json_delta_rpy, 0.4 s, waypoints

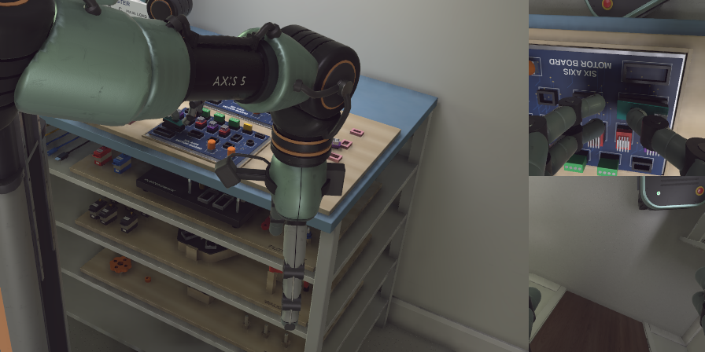R 327 -369 1070, 0 0 -100, 0 100 0, 126, tips 0 -75 146, 12 74 147, -12 74 147. L 143 365 842, 11 -6 -99, -86 50 -12, 18, tips 0 17 145, 12 -18 146, -12 -18 147. Base. Camera 266 -969 1584, 4 83 -55, 100 0 6

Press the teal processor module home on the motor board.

{"right": {"position": {"x": -1.1, "y": -0.8, "z": -0.2}}, "left": {"position": {"x": -4.2, "y": 2.0, "z": -19.0}, "rotation": {"roll": 0.0, "pitch": -0.1, "yaw": -0.1}, "grip": 0.17, "thumb": {"thumb_x": 0.0, "thumb_y": 4.8, "thumb_z": 1.2}, "index": {"index_x": 0.0, "index_y": -0.2, "index_z": 0.0}, "middle": {"middle_x": 0.0, "middle_y": 0.1, "middle_z": 0.0}}}
